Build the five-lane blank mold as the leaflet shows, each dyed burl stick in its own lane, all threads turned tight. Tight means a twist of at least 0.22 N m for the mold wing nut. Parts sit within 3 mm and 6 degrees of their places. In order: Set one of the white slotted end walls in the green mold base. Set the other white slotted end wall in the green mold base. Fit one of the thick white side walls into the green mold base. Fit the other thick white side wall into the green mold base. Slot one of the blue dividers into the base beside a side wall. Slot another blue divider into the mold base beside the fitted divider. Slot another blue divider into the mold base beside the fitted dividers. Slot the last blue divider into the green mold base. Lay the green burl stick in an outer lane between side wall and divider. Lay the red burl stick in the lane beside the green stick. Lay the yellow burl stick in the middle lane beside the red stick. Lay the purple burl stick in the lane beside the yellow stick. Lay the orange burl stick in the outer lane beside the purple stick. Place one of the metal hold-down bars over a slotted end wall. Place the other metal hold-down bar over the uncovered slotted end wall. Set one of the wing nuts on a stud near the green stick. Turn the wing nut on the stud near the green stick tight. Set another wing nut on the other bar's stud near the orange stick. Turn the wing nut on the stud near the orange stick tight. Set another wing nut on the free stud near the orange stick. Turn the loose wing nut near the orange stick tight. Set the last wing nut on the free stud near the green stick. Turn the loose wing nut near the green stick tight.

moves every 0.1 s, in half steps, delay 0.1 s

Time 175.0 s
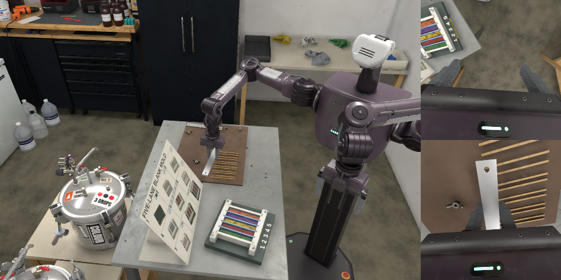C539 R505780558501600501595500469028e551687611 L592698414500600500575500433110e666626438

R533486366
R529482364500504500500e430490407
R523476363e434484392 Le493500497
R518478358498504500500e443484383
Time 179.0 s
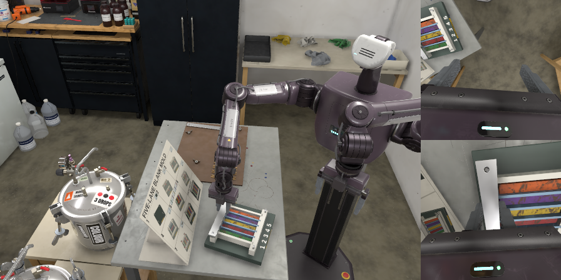C539 R512779476501600500593499462028e526682543 L592698414500600500575500433110e666626438

R504494501496500501500
hold
hold
hold
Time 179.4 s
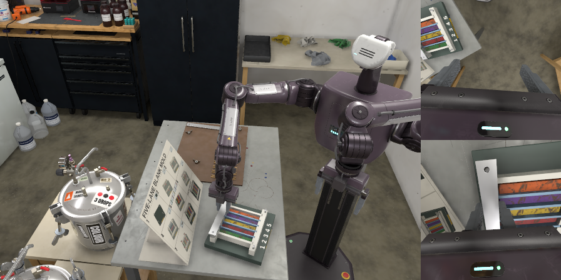C539 R512779476500600498593499462028e526682545 L592697415500600500575500433110e666626438

hold
R504498499
hold
R504498499
hold
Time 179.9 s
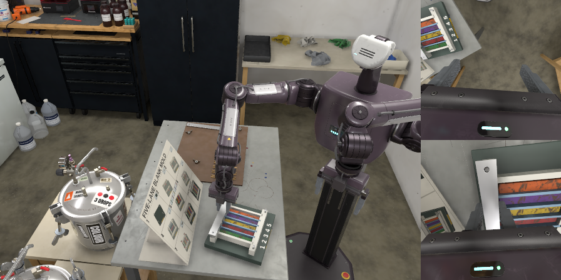C539 R512779476500600498593499462028e526682545 L592698414500600500575500433110e666626438

R504498501
hold
R505498503
hold
R502496502
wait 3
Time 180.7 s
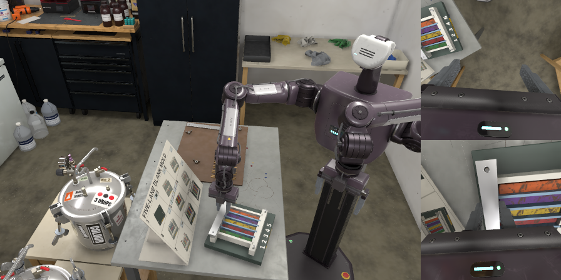C539 R512779476500600498593499462028e526682545 L592698414500600500575500433110e666626438

hold
R504498499
R504502499
R504506499
R504506501
R505506503
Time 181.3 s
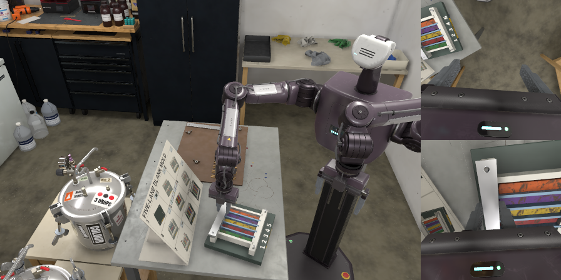C539 R512780475500600497593499462029e526682545 L592697415500600500575500433110e666626438

R503506504502500500500
hold
R502498502500500500500
hold
hold
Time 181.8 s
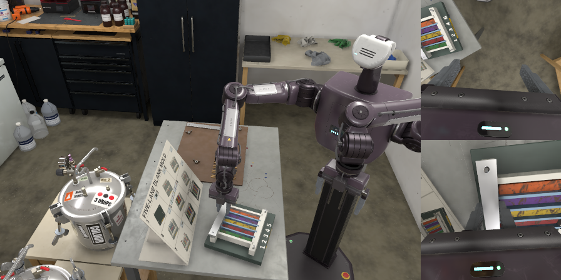C539 R512780476500600497593499462028e526683545 L592698414500600500575500433110e666626438

hold
hold
hold
R504498501500500500511
hold
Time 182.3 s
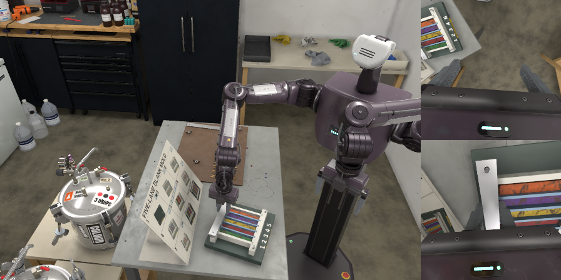C539 R512780476500600497593499462028e526683545 L592698414500600500575500433110e666626438

hold
hold
R502496502
R502494500
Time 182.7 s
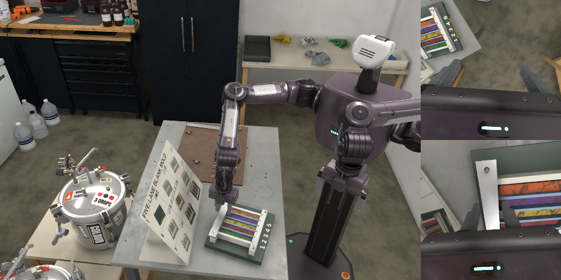C539 R512780476500600498593499462039e526683545 L592698414500600500575500433110e666626438

R504490499502500502500
R504484501504500501500
R504482501
R503480504502500500500
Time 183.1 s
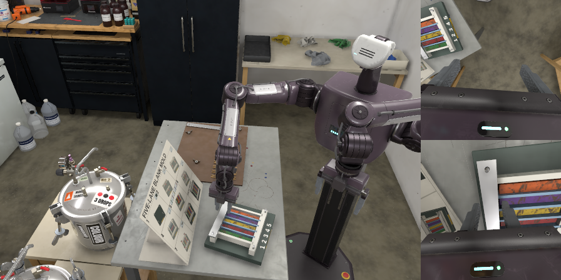C539 R512778476499600499592500462039e526682544 L592698414500600500575500433110e666626438

R503480510502502500504
R501482524502508500500
R500488544500514500500
R496492573500520500500
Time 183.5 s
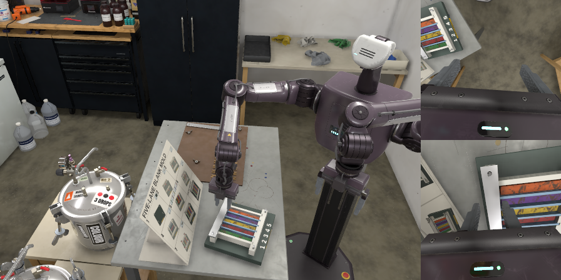C539 R512774479500600501591500458043e526680547 L592698414500600500575500433110e666626438

R494496600500526500500
R494498624500532500500
R492500641500534500500
R491506645500534500500
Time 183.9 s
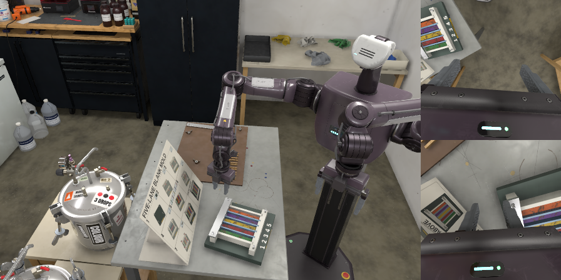C539 R510774503500600500580500440043e527682568 L592698414500600500575500433110e666626437

R493514647500534500500
R493520647502536500500
R493522645502536500500
R491520645500534500500
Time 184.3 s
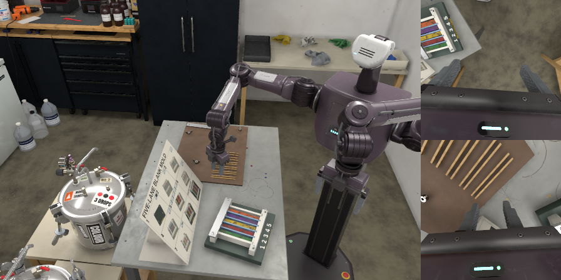C539 R508778536500600500561500420043e538686596 L592697415500600500575500433110e666626437

R493516647500534500500e578520580
R493510647500534500500e572508566
R493506647500534500500e564488551
R491502649502534500500e554476539
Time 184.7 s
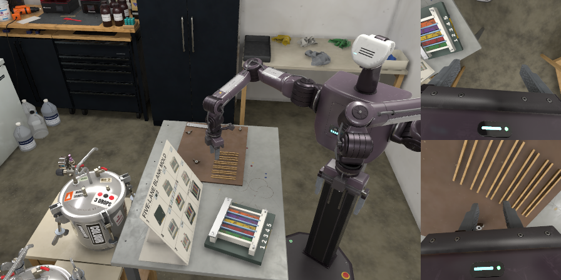C539 R506781569501600500538499407043e555689615 L592697415500600500575500433110e666626437

R491498645502536500500e547476530
R491498645502536502500e537474519
R491498645500534502500
R490496643500534500500
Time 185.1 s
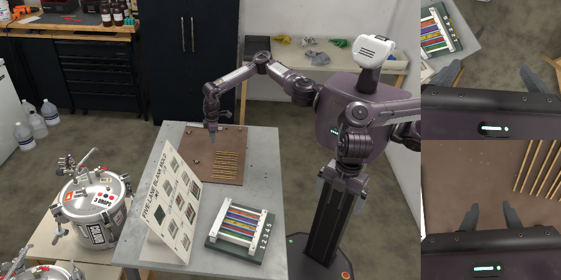C539 R503782602501600500511500401043e567684622 L592698414500600500574500433110e666627437

R492498639500534500500
R494498624502532502500
R495498604502528502500
R498498573500522500500
